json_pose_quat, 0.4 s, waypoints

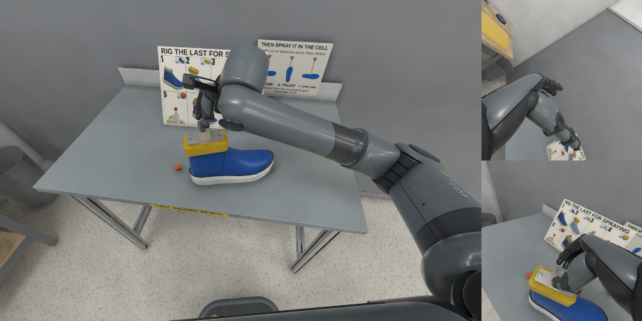R 549 65 246, -5 37 -93, 99 14 0, 26, tips 16 23 124, 25 65 125, 6 66 125, -14 43 56. L 270 539 468, 86 -50 12, -52 -85 13, 96, tips 17 13 122, 29 -106 123, 6 -107 125, -18 -107 121. Base. Head -4 51. Camera 127 -5 593, 63 -4 -78, -7 -100 0
{"right": {"position": [0.549, 0.065, 0.246], "rotation": [0.142, -0.643, -0.742, -0.126], "gripper": 0.026, "thumb": [0.016, 0.023, 0.124], "index": [0.025, 0.065, 0.125], "middle": [0.006, 0.066, 0.125], "ring": [-0.014, 0.043, 0.056]}, "left": {"position": [0.270, 0.539, 0.468], "rotation": [0.244, 0.648, -0.131, 0.709], "gripper": 0.096, "thumb": [0.017, 0.013, 0.122], "index": [0.029, -0.106, 0.123], "middle": [0.006, -0.107, 0.125], "ring": [-0.018, -0.107, 0.121]}, "base": [0.000, 0.000, 0.000], "head": [-0.071, 0.891]}

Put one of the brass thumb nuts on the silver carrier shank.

{"right": {"position": [0.547, 0.065, 0.256], "gripper": 0.046, "thumb": [0.017, 0.012, 0.124], "index": [0.026, 0.080, 0.124], "middle": [0.006, 0.080, 0.125], "ring": [-0.014, 0.042, 0.061]}, "left": {"position": [0.269, 0.539, 0.468]}, "head": [-0.069, 0.890]}
